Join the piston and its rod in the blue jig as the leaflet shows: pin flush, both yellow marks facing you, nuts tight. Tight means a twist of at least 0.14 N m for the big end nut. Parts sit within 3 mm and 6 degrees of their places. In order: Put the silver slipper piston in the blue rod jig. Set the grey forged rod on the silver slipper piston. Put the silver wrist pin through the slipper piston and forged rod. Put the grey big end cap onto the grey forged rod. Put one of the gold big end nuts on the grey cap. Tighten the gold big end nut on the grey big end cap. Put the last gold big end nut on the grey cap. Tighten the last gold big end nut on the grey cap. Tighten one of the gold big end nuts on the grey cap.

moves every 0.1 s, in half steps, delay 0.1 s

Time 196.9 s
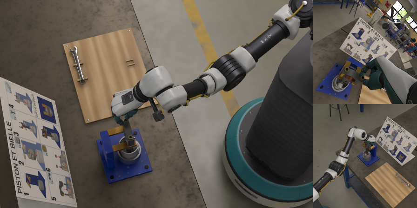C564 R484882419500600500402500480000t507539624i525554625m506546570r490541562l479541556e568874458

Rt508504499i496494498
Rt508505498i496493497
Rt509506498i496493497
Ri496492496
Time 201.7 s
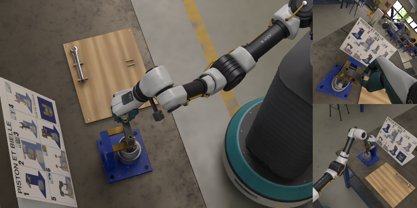C564 R484882419500600500402500480003t515534624i516558625m506546570r490541562l479541556e568874458

Rt501495500i499505500
Rt497497500i503503500
Rt491500500i508500500
Rt488504500i511496500
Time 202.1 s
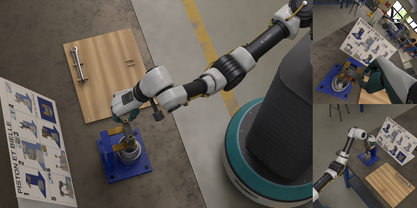C564 R484882419500600500402500480009t513530624i519562625m506546570r490541562l479541556e568874458

Rt489506500i509495500
Rt496507499i503493499
Rt504509499i498491498
Rt509510498i495490497
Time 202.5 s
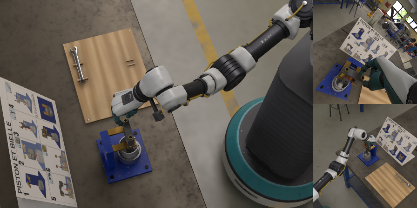C564 R484882419500600500402500480000t505537624i526554625m506546570r490541562l479541556e568874458

Rt509506499i496493498
Ri496494498
Rt508505499
Ri496493497
